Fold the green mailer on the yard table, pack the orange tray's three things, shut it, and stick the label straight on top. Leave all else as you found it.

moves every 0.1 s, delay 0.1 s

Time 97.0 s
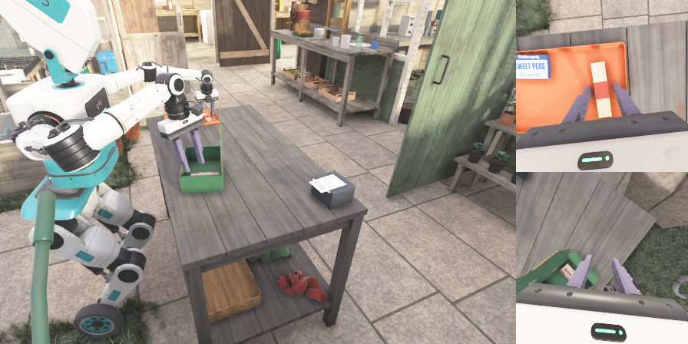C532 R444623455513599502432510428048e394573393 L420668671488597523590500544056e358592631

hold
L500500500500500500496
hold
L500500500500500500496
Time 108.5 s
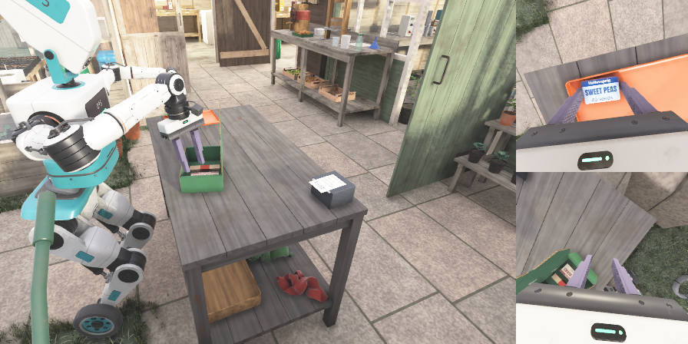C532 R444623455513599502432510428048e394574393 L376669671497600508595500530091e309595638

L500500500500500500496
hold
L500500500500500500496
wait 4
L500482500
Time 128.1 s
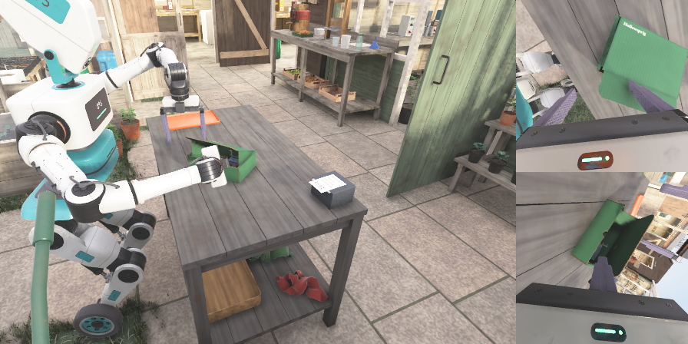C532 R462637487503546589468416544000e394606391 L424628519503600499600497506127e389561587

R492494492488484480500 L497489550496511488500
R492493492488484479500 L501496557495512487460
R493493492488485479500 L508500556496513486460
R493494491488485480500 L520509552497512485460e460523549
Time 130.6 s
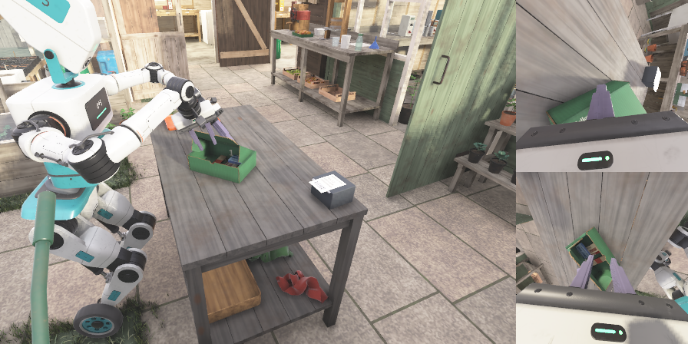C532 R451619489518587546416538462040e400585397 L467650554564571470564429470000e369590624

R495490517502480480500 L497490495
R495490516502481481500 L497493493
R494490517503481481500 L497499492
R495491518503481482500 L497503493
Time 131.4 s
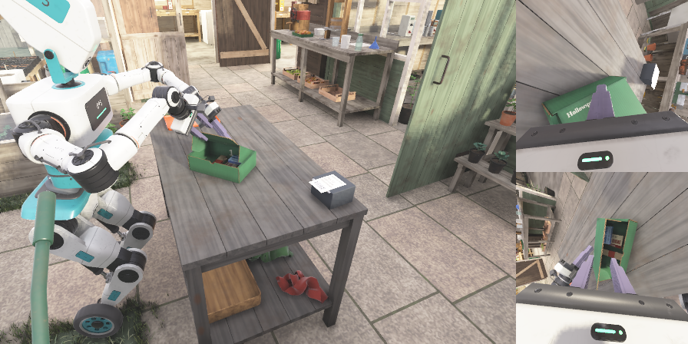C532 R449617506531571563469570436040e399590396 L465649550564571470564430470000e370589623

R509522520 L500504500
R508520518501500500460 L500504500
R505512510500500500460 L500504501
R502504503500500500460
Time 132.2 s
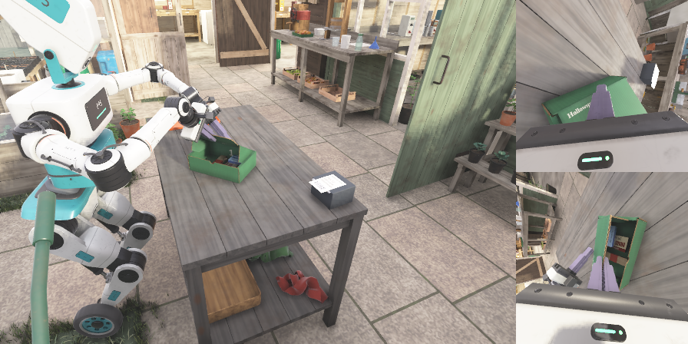C532 R453626514531571564470571436002e404594403 L465649550564570469564429470000e369590624

hold
R501500500501500500500
R501501500507500497500
R500502499514500494500
R500502499518500492500
R500501500519500491500
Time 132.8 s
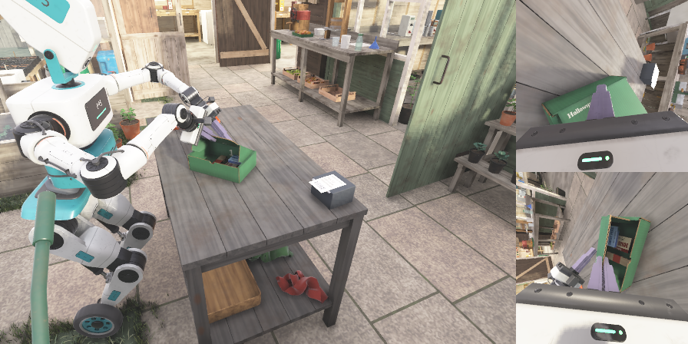C532 R453627514534562570473578444002e401598398 L465649550564570469564429470000e369590624

R501501501520500491500
R501501501521500491500
R501501501521500491500
R501501502520500491500
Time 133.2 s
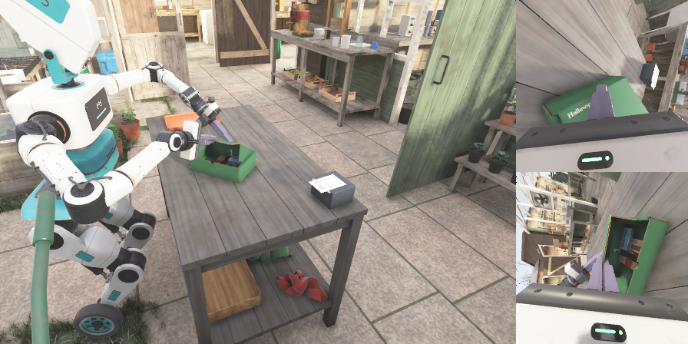C532 R453627514541534585486594469002e391610389 L465649550564570469564429470000e369590624

R501501502519500491500
R501501503518500492500
R502501503517500493500e501512506
R502500502513500494500
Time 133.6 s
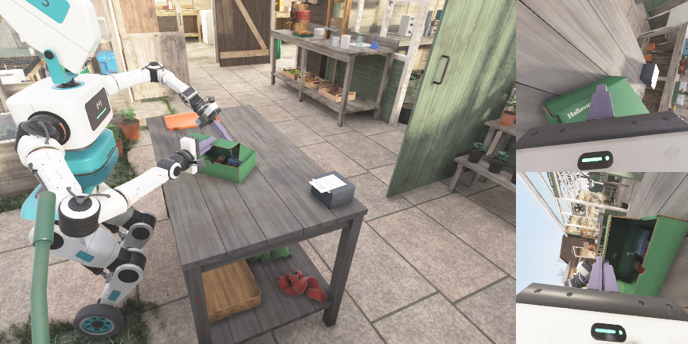C532 R453628514543499590501600501002e387618389 L465649550564570469564429470000e369590624

R501500501501500499500
R501498501489500505500
R501497501482500508500
R500498500481500509500e503493500
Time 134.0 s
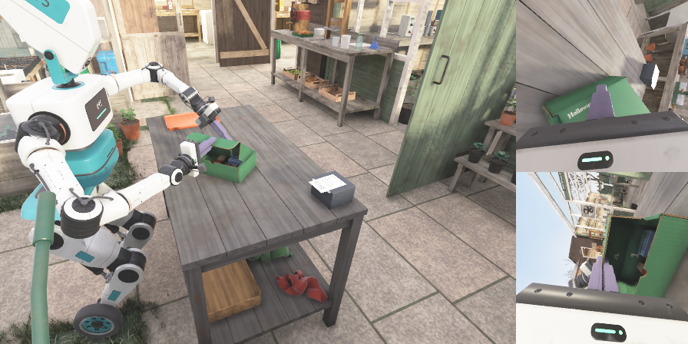C532 R453628514543501590500600499002e387617388 L465649550564570470564429470000e369590624

R500499499482500508500
R500500499484500507540
R500500499491500504540
R500501500497500501540
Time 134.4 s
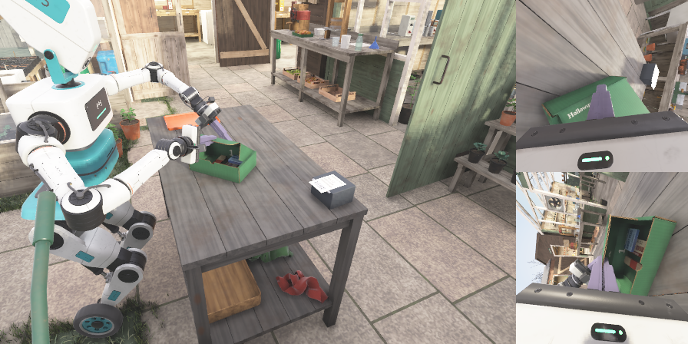C532 R453627514541533585486594470002e391611390 L465649550564570469564429470000e369590624

R500500500500500500540
R500499500501500500540
R500500500501500499540
R500500500500500499540
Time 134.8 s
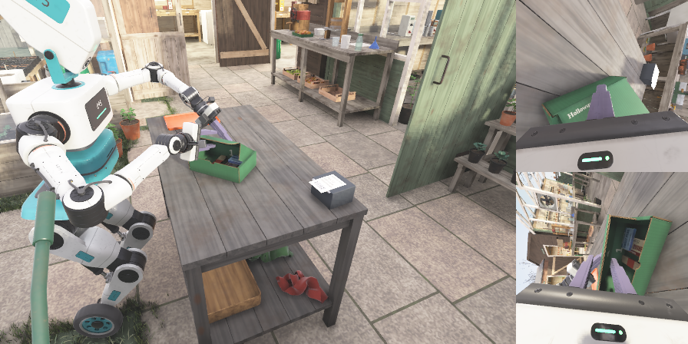C532 R453627514540534585485594469042e391611390 L465649550564570469564429470000e369590624

R501500500500500500540
R501500500500500500540
R500500500500500500536
hold
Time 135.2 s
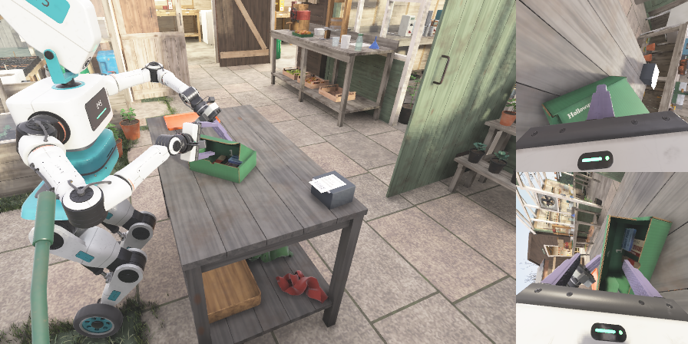C532 R453627514541534585486594469123e391611390 L465649550564570469564429470000e369590624

hold
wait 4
R501501501
hold
hold
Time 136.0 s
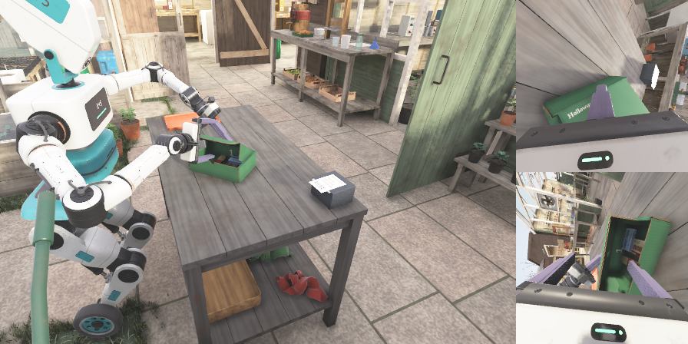C532 R453627514541534585486594469128e391611390 L465649550564570469564429470000e369590624

hold
R501503500492500504500 L500501500
R501506500483500508500 L500498500
R500507499478500510500 L500496501
R499508498476500511500 L500495502
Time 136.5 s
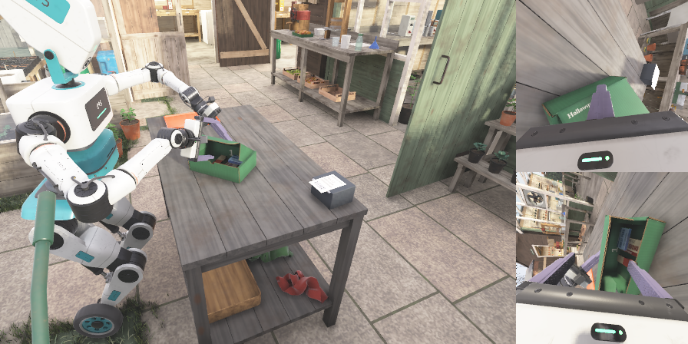C532 R453628514538546580480589458128e395607393 L465649550564571470564429470000e370590623

R499507497475500511500 L501496504
R499507498475500511500 L503499505
R500509501475500512500 L504502506
R502510503475500512500 L503505507
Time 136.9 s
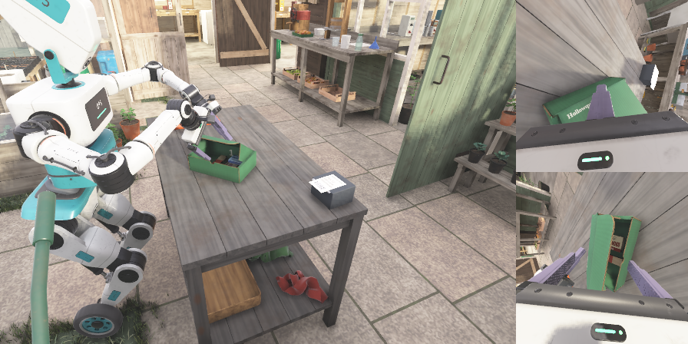C532 R453632513525581553465559427128e409592413 L466647552564571470564429470000e369589624

R503510505475500511500 L502509506
R502509504476500510500 L501513502
R500511500481500508500 L500515500
R498514495487500505500 L500514499
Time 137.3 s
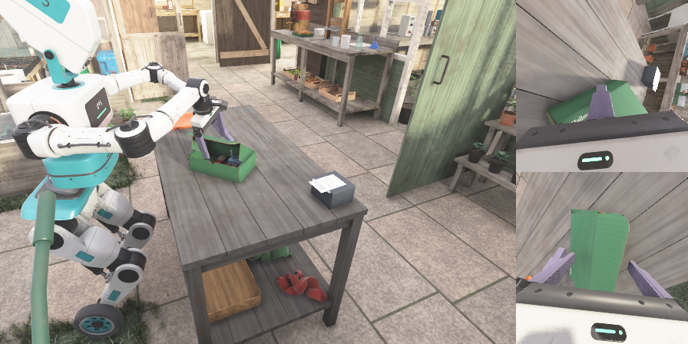C532 R453636515509597521459522412128e414584437 L467652554564571470564430470000e369592624

R497518490494501502500 L499510497
R496522488 L498506495e502500499
R496525489500500500500 L497503494e501499500
R497524492 L498501495e501500500
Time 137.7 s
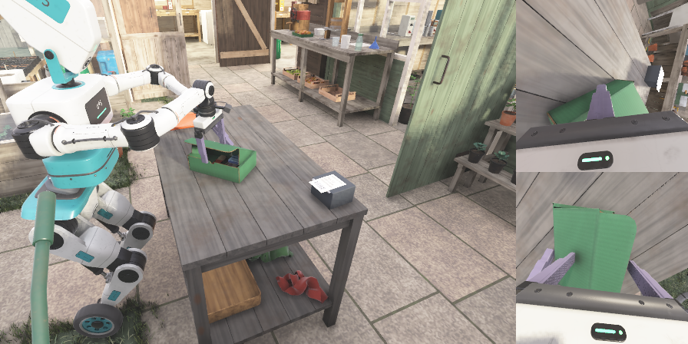C532 R452643512506599513457514411128e414586437 L466656553564571470564429470000e370593624

R498516496 Le501500500
L500500499
hold
hold
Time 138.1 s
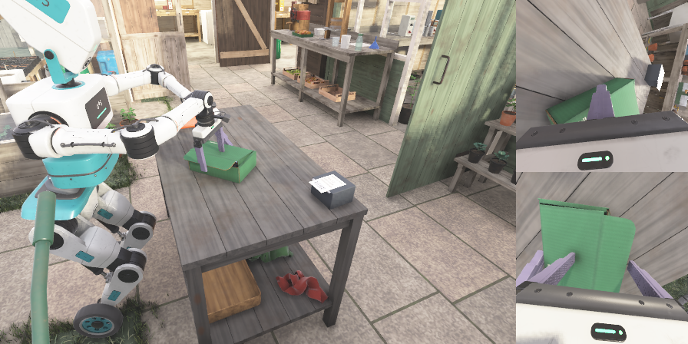C532 R451649509506599513458514410128e414589434 L466656551564571470564429470000e370593623

R502500505 L499500499
R504500510 L498500499
R504502511501500499500
R504503508503500498500
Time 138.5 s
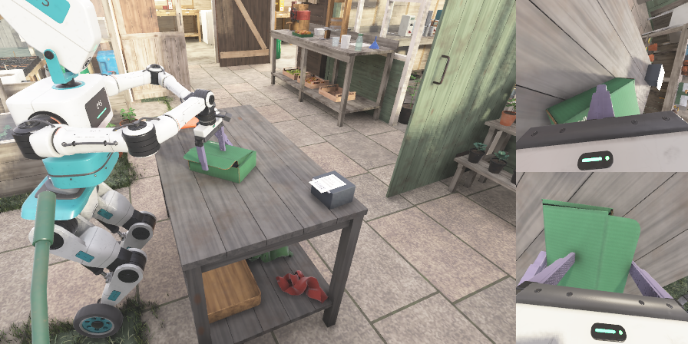C532 R452649512506599513458514410128e414589436 L465656551564571470564429470000e370593623

R504500508506500497500
R504495510508500497500
R506493514508500497500
R507493517506500497482
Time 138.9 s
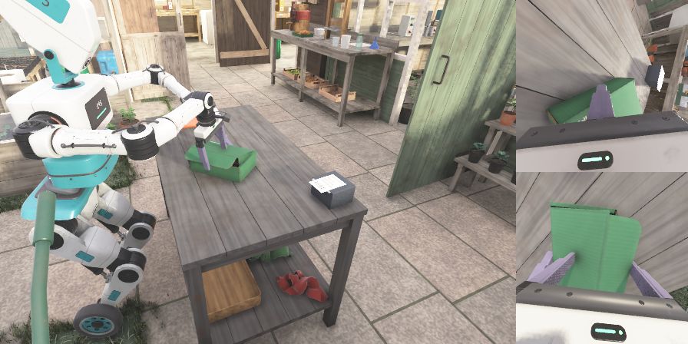C532 R453649514510597521458523412128e414590434 L465656552564571471564430470000e370593624

R507494517506500497500
R506494516508500496467
R506496514509500496500
R504501510507500497490
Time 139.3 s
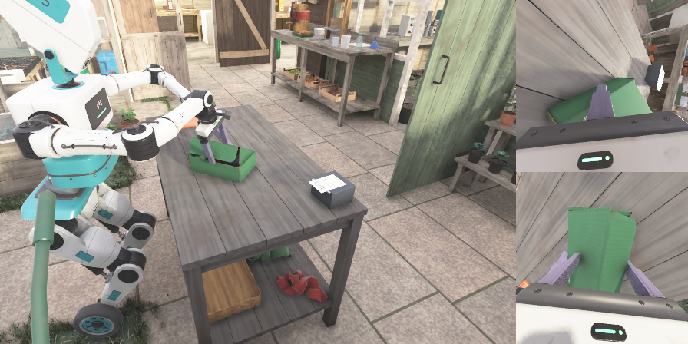C532 R457645522516593532461536415097e414592433 L465656551564571470564429470000e370593623

R503505507502500499493
R503505506498500502500
R502506505493500504500
R502506504490500504500
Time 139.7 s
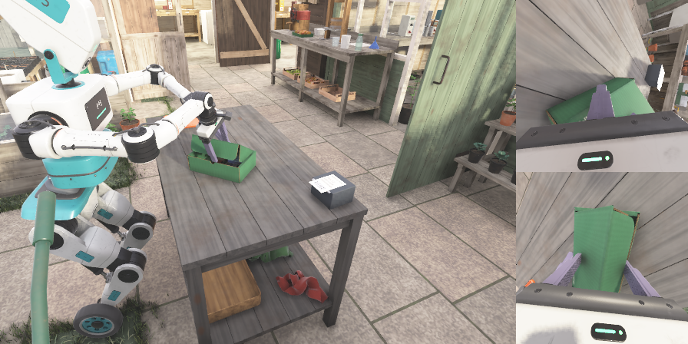C532 R458646524515593533460536416096e414592434 L465656552564571470564429470000e370593623

R500513500487500506500
R499515497485500507503 L500501498
R498515495486500507500
R497511495488501506500
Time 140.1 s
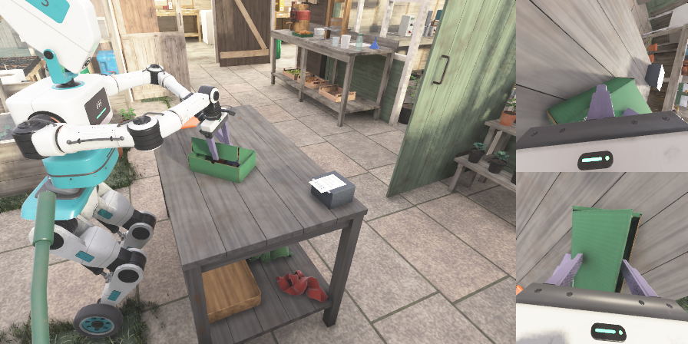C532 R458647525509598519459521411092e414589446 L465656551564571470564429470000e370593623

R498508496
R499505499496500502500
hold
hold
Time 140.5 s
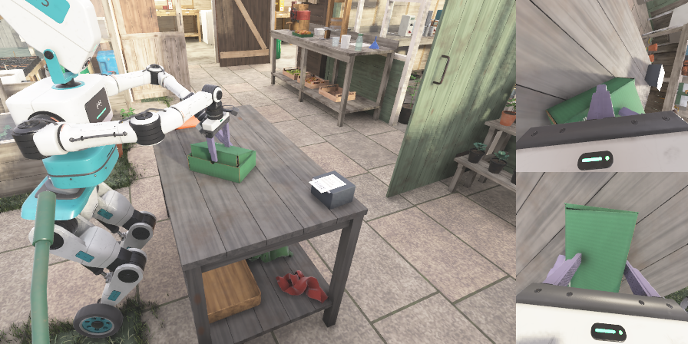C532 R458649524506599512458513410098e414589453 L465656551564571470564430470000e370593623

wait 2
R499504497497499502514
R498504494495498503522
R498505493492499503500
R498504495492500503500
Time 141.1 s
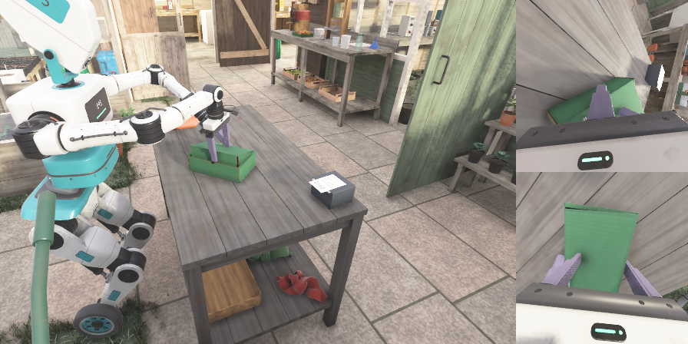C532 R457649523504599510459510409108e413588454 L465656551564571470564429470000e370593623

R499504496493500503500
R499507497
R499509498497500501500
R499509498498500501500
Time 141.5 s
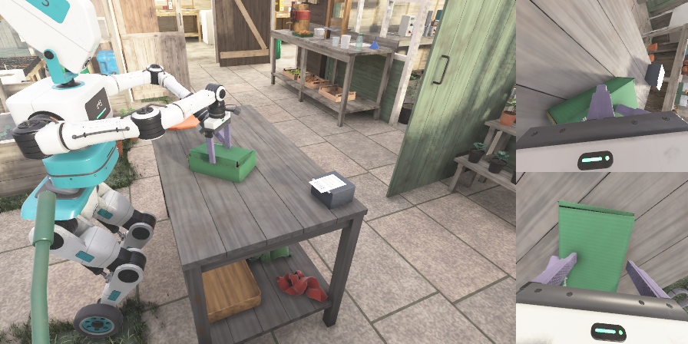C532 R457650522501600502459502409120e412588460 L465656551564571470564429470000e370593623

R500508499
R500507499
R500506499
hold
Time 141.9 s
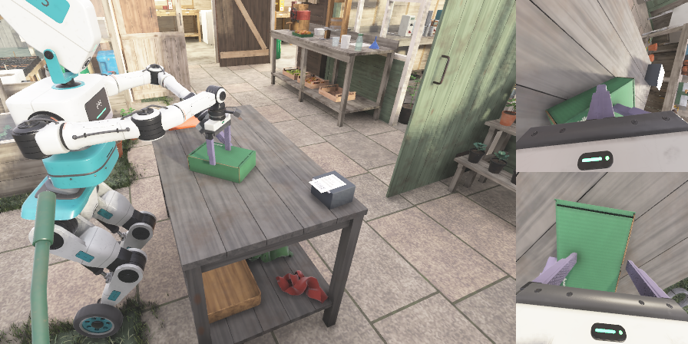C532 R457652521501600502459502409120e412589460 L465656551564571470564429470000e370593623

hold
R499499499 L496485510
R499494499 L492470519499498501500
R500487499 L490468518497493505500
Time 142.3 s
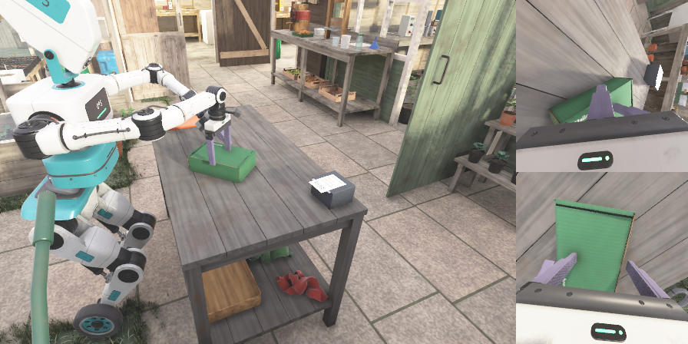C532 R457652521500600501459501409120e412589460 L464651554564571470564429471000e368592625

R500483500 L489475509494489508500
R500482499 L490481504493487510500
R500481500500500500506 L491484502493486511500
R500481500 L490486500493486511500e504488496
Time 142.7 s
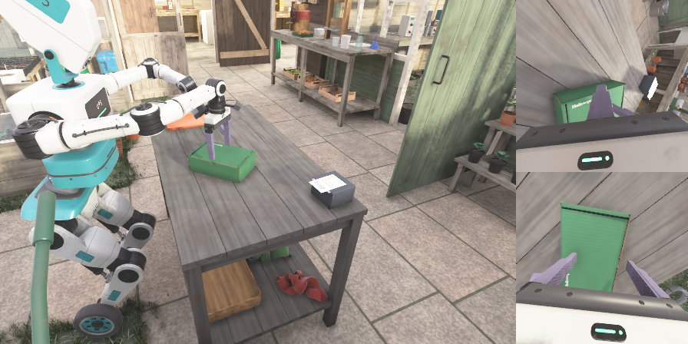C532 R457644521500600501459501409120e412585461 L459641558559576474576437488000e364586627

R500483500 L490486500493486511500e503486496
R500485500 L491487501493487510500
R500488500 L492488500494488509500
R500492500 L495492499497493506500
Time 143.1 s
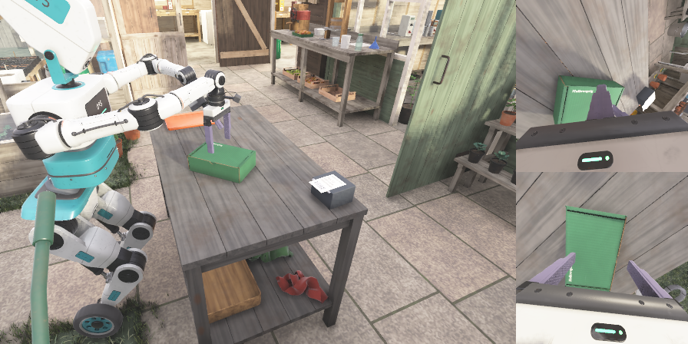C532 R457637521500600501459501409126e411581463 L455635558552583477586450511000e365581626

L499497499499498502500
hold
L500501501
hold
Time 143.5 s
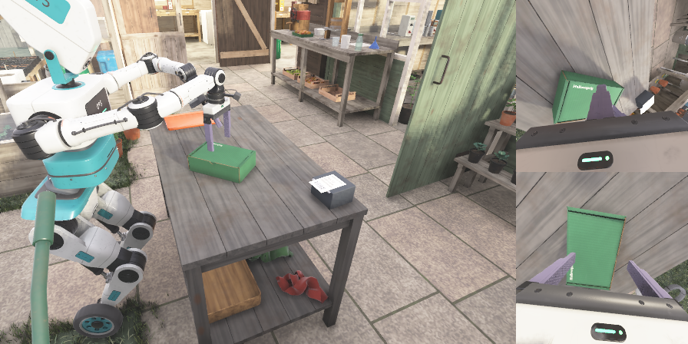C532 R457636521500600501459501409126e410580463 L454633558550584478587453516000e366580625

hold
hold
B500500504
B500500516
B500500533
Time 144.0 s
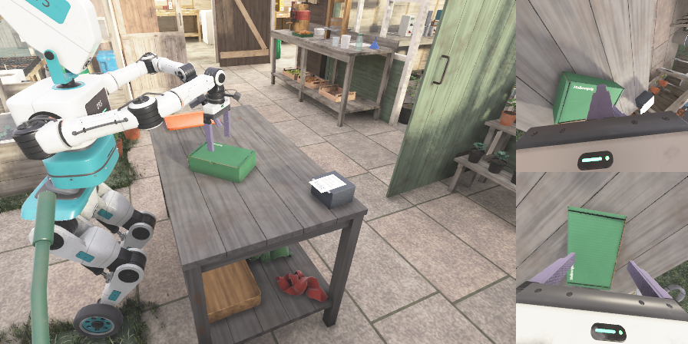C532 R457636522500600501460501408126e411580463 L454633559550584478587453517000e365580625

R499500502 L500500502 B500500549
L499500502 B500500559
L499500501500499500500 B500500564
R500500501 B500500563
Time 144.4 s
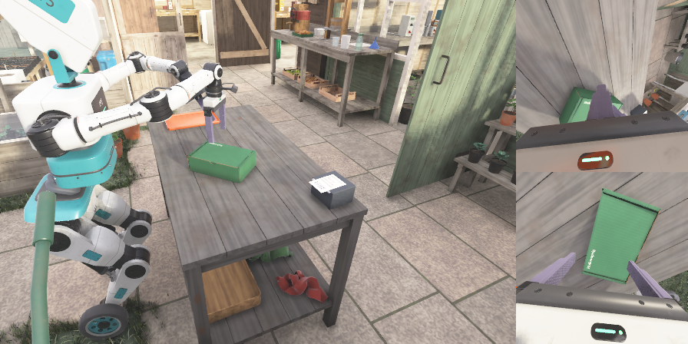C532 R451636544500600501474501403126e415580476 L443633580553584486583453530000e348580631

B500500557
B500500546
R501500499 B500500532
L501500499 B500500515
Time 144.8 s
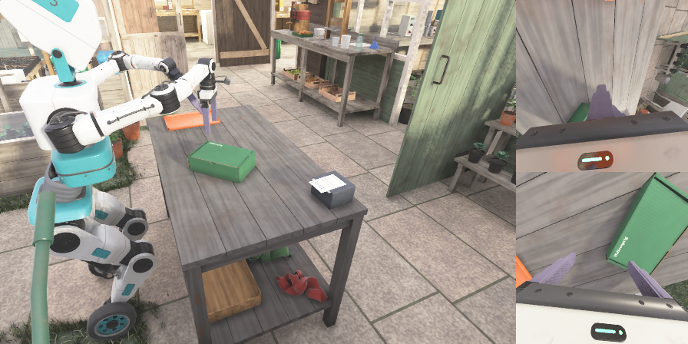C532 R442636566500600500490500400126e417580494 L428633600554584495577453543000e325580634

R501500498 L502500498500501500500
hold
hold
hold
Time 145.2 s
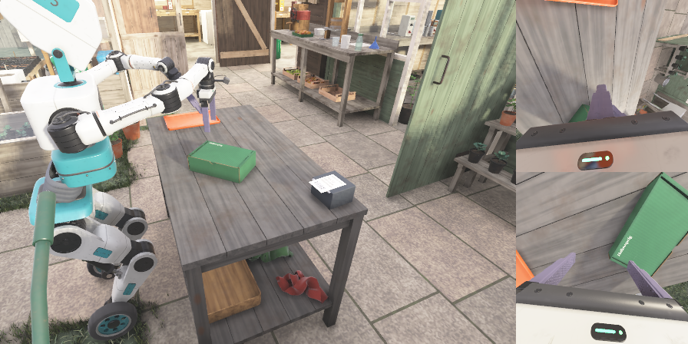C532 R442636567500600501492501400126e418580496 L427633600554584495576453544000e322580634

R511500489502503498484 L502500496499499500500
R524500476505507495473 L504500491498497501500
R535500466508510493500 L506500487498496502500
R541500461509512492463 L507500485498495502500
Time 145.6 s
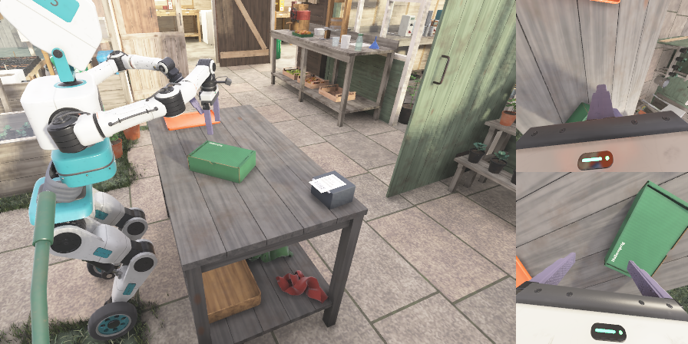C532 R449636560506600505485506401126e423580488 L428633598554584495576454547000e323580633

R543499458509513492500 L507501483497494502500
R543499457509512492484 L508501480496493502500
R544499457510512492500 L509501478496493502500
R544499457510513492490 L510501477496493503500
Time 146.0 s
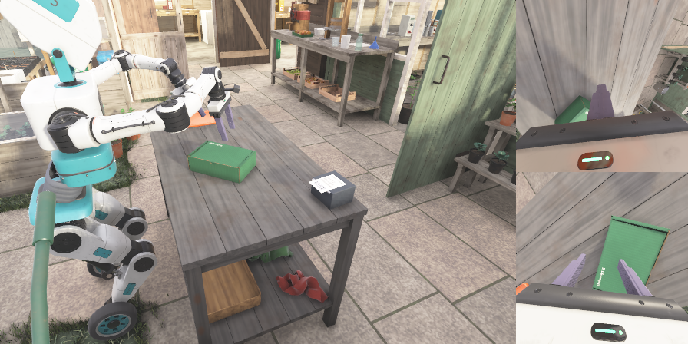C532 R467635541521596517469523408079e431582462 L431634590551586496572459556000e331578631

R544499457509513491500 L510501477495492503500
R544499457509513491490 L510501476495492502500
R544498456509513492500 L511501476496492502500
R544498456509513492489 L511501476496492503500e521493485
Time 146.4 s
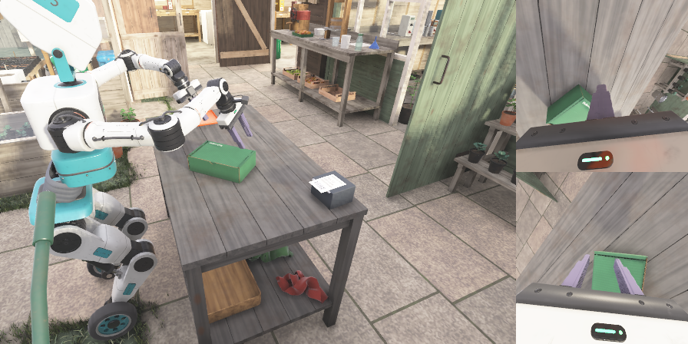C532 R487635521538589525456541420059e431586439 L436634579548588496566467567000e340577625

R544499456509513491500 L510501477496492503500
R544498456509512491490 L510500477496493502500
R544498455510512491500 L510500476495493502500
R544498455510513491490 L510501476495492503500
